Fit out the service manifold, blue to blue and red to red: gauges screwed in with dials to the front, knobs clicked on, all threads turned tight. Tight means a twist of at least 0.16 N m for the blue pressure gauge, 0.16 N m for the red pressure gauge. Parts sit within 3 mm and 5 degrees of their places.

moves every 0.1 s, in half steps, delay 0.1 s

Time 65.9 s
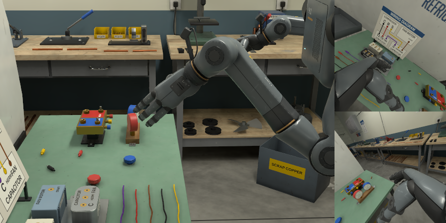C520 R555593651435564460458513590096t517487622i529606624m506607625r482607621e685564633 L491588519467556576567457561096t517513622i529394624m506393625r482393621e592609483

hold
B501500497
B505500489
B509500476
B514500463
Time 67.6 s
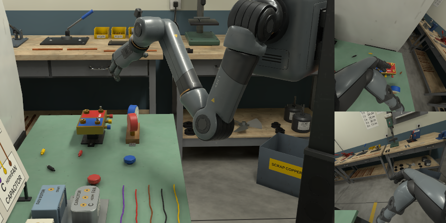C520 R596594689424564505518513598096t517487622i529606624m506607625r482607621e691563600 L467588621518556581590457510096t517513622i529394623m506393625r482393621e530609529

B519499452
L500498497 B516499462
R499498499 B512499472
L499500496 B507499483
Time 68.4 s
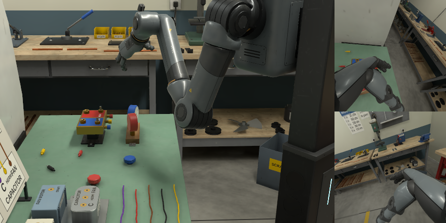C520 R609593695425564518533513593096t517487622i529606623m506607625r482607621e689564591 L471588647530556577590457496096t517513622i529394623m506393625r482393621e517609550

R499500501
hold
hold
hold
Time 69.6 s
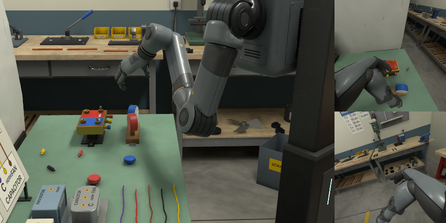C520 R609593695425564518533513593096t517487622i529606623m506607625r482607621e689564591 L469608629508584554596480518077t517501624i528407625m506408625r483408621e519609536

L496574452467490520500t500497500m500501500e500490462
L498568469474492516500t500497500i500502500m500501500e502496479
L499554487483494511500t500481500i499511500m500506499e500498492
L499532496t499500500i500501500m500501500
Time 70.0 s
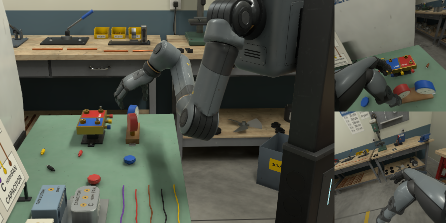C520 R609593695425564518533513593096t517487622i529606623m506607625r482607621e689564591 L468624620492594535596498527071t517497624i527411625m506410625r483409621e519607527

L500510500496500501500t500502499i500497500m500499500
hold
L500498500500500500500
L500502500t500498500i500503500m500503500r500503500
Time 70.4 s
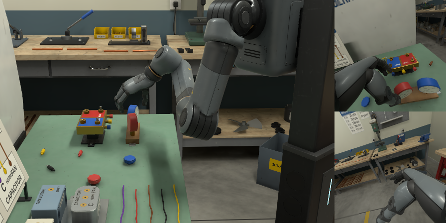C520 R609593695425564518533513593096t517487622i529606623m506607625r482607621e689564591 L468626620491594532596500527070t517496623i528410625m506410624r483409621e519606527

L498512504t500494500i500504500m500505500r500505500
L497522508i500504500m500505500
L497530511t500495500i500504500m500505500r500505500
L497534514t500495500i500504500m500505500r500505500
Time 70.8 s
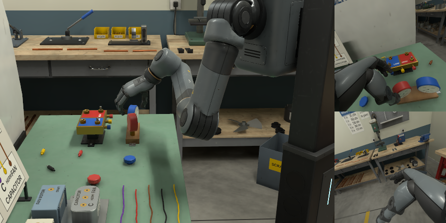C520 R609593695425564518533513593096t517487622i529606624m506607625r482607621e689564591 L467630621491594532596500527061t517491623i527414625m506415624r484414621e519607527

L497534514i500505500m500505500r500505500
L497534511t500496500i500505500m500505500r500505500
L497534511t500496500i500505500m500505500r500505500
L497530511t500496500i500505500m500505500r500505500
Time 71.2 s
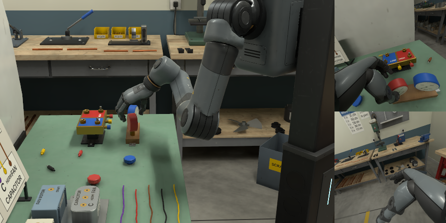C520 R609593695425564518533513593096t517487622i529606623m506607625r482607621e689564591 L467638624491594532596500527049t517486623i527420625m506422624r484420621e520607529

L497526508t500496500i500505500m500505500r500505500
L498522507t500496500i500505500m500505500r500505500e494500503
L497518506t500496500i499505500m500505500r500505500
L498514504t500496500i499506500m500505500r500505500
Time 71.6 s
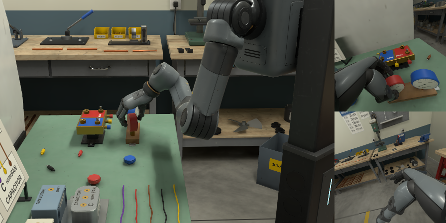C520 R609594695425564518533513593096t517487622i529606623m506607625r482607621e689564591 L466643626490594532596500527040t517482623i526425625m506427624r485426621e520608530

Lt500496500i499505500m500505500r500505500
Lt500496500i499506500m500505500r500505500
L500500500t500496500i499506500m500505500r500505500
Lt500496500i499506500m500505500r500505500
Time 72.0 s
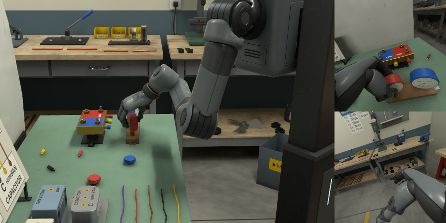C520 R609593695425564518533513593096t517487622i529606623m506607625r482607621e689564591 L466644626491594532596500527029t517478624i525432625m506433625r486432621e519608531

Lt500496500i499506500m500505500r500505500
Lt500499500i500502500m500501500r501506500
Lt501478494i499511496m500505498r501506500
Lt504459483i498521491m500510495r500506498
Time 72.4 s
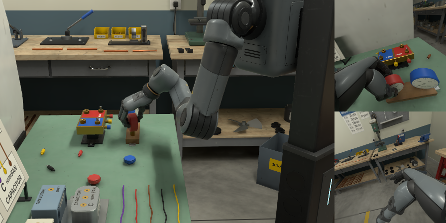C520 R609593695425564518533513593096t517487622i529606623m506607625r482607621e689564591 L466644626491594532596500527026t517478624i525436625m506436625r486437621e519608531

Lt507447471i498529486m500514493r501509497
Lt507450472i498529486m500514493
Lt507449472i497531485m500516493
L500496500
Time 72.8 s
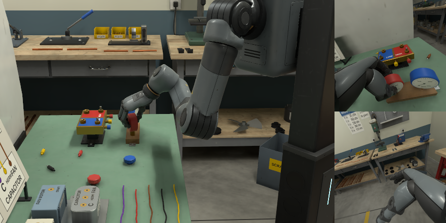C520 R609593695425564518533513593096t517487622i529606623m506607625r482607621e689564591 L466644626491594532596500527021t517474623i525436625m506437624r486438621e519608531

L500492500
L500484500t508449471
L500480500
L500476500
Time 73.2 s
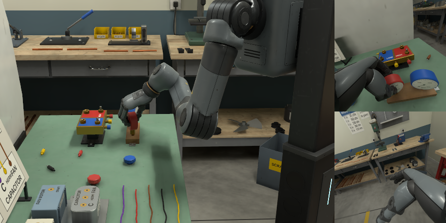C520 R609593695425564518533513593096t517487622i529606623m506607625r482607621e689564591 L466642626491594532596500527021t516474623i525437625m506437624r486438621e519608531

L500470500
L499456501
L494444503
L474436510500504500500e470494517
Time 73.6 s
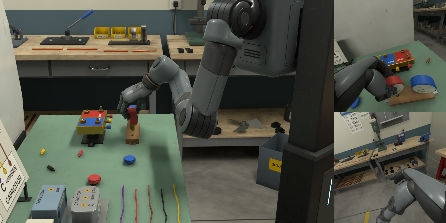C520 R609593695425564518533513593096t517487622i529606623m506607625r482607621e689564591 L466634626491594532596500527021t516474623i525437625m506437624r486438621e519608532

L451436518499510501500
L427452527499514501500
L412470532500516500500
L408478533500516500500
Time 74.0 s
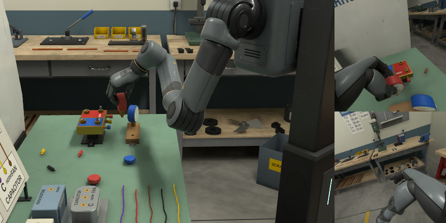C520 R609593695425564518533513593096t517487622i529606623m506607625r482607621e689564591 L454623631493595532598501520021t516474623i525437625m506437624r486438621e510606537

L408478533501516501500e444472527
L410478532501518501500e444468525
L414480530501516501500e449468528
L422484528501514501500
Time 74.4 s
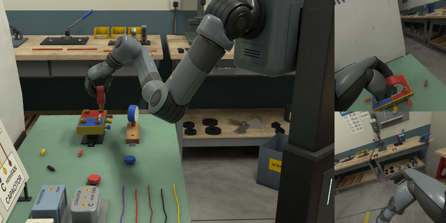C520 R609593695425564518533513593096t517487622i529606623m506607625r482607621e689564591 L434619638497595532600501507021t516474623i525437625m506437624r486438621e499600544

L432490524500512503500
L455502517500508503500
L473512509501504501500
L489510502
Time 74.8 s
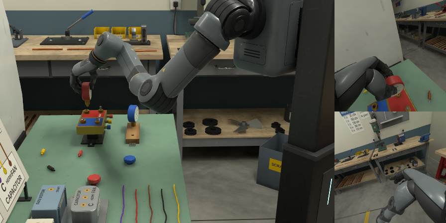C520 R609594695425564518533513593096t517487622i529606623m506607625r482607621e689564591 L421618642499595532600501499021t516474623i525437625m506437624r486438621e491595549

L497504500500502500500
hold
Lt509449471r501510496
hold
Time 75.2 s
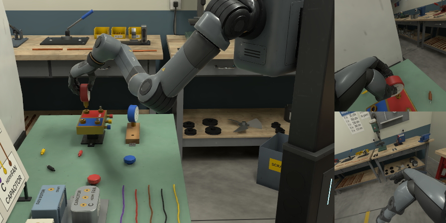C520 R609593695425564518533513593096t517487622i529606623m506607625r482607621e689564591 L421619643499595532600501498021t516474623i525437625m506437624r486438621e491594550

L501500501498500504500
L503502503497502506500
L501506501
L500508500499500501500
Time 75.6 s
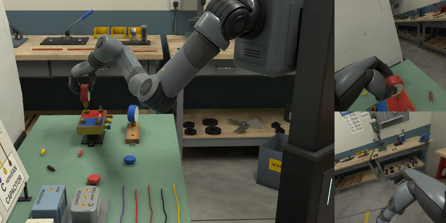C520 R609593695425564518533513593096t517487622i529606624m506607625r482607621e689564591 L421620643497595531600504497021t517475623i525437625m506437624r486438621e491594550

L500510500
L500510500
L500510500
L501508499
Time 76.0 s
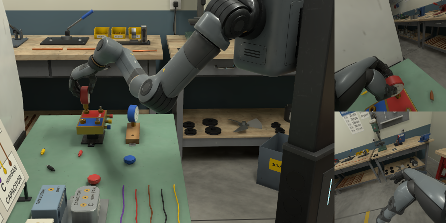C520 R609593695425564518533513593096t517487622i529606623m506607625r482607621e689564591 L421622643497595531600504497021t517475623i525437625m506437624r486438621e491595550

L501506499
L499502499
hold
hold
L499502499500508500500t508453476i498528487m500513494r500508497
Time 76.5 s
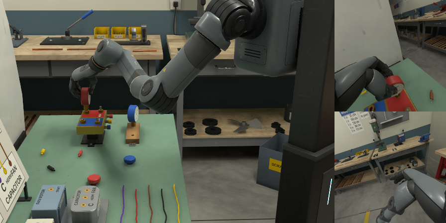C520 R609593695425564518533513593096t517487622i529606623m506607625r482607621e689564591 L421623643497595531600504497021t517475623i525437625m506437624r486439621e492595550

L499502499500518500500t507459482i498524490m500511496r500507497
L499502501500524500500t506463485i498522492m500509497r500505498
L499500501500526500500t504465486i498520492m500508497
L499496501500520500500t503467488i498520493r500503499
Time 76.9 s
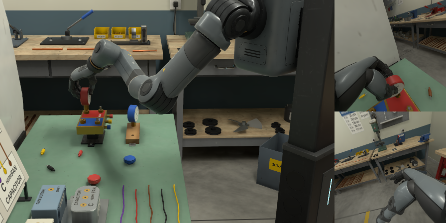C520 R609593695425564518533513593096t517487622i529606623m506607625r482607621e689564591 L421623643500595531599504486022t519475624i525436625m506438624r486440621e491594547

L499494501500510500500t503469489i498519493m500507497
L500492500t503470490
L500490500t503470490i499518494m500506498
Lt502471490i499517494
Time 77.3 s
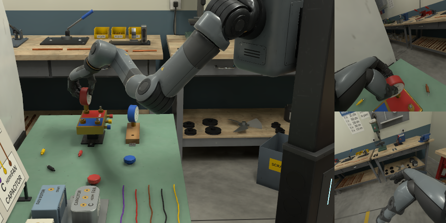C520 R609594695425564518533513593096t517487622i529606623m506607625r482607621e689564591 L421623643503595530597504477022t519476624i525436625m506438624r486440621e490593545

hold
hold
L499494499t501485497i499508498m500503499r500501499
L499498499t501500500i500501500m500501500r500501500
L499498496t500501500i500499500m500499500r500499500
